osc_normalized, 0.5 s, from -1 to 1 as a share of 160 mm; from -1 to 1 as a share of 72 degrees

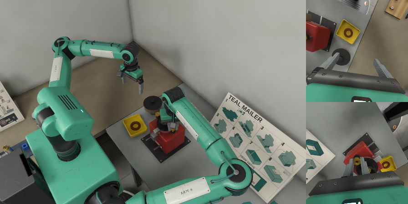R 488 -33 187, -1 -1 -100, -87 50 0, 21. L 475 281 217, -9 -2 -100, -22 98 0, 110. Base. Camera 62 -536 1142, 36 55 -76, 80 -59 -5

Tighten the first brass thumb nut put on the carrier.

[-0.006, -0.002, -0.052, -0.001, 0.000, -0.266, 1.00, 0.047, 0.007, -0.125, -0.050, 0.127, 0.242, -1.00, 0.000, 0.000, 0.000]
